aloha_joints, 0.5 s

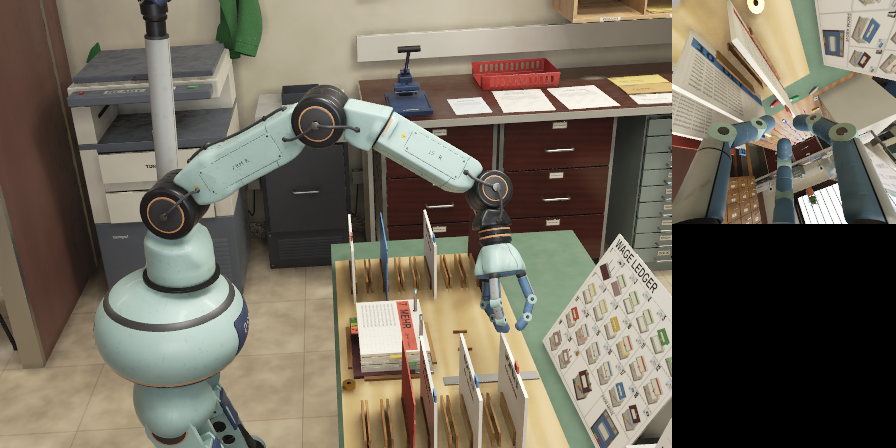R joints 13 49 68 -39 54 68, 629 -285 227, 5 -55 -83, 50 -71 50, 25, tips 0 -20 146, 18 10 147, -18 11 147. Torso joints 321. Base. Camera 309 -1528 1058, 1 90 -44, 100 -4 -5
[0.234, 0.864, 1.183, -0.680, 0.945, 1.181, 0.18, 0.000, -0.020, 0.146, 0.018, 0.010, 0.147, -0.018, 0.011, 0.147, 0.321, 0.000, 0.000, 0.000]

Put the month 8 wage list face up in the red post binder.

[0.226, 0.972, 1.086, -0.710, 0.997, 1.227, 0.18, 0.000, -0.020, 0.146, 0.018, 0.010, 0.146, -0.018, 0.011, 0.147, 0.321, 0.000, 0.000, 0.000]
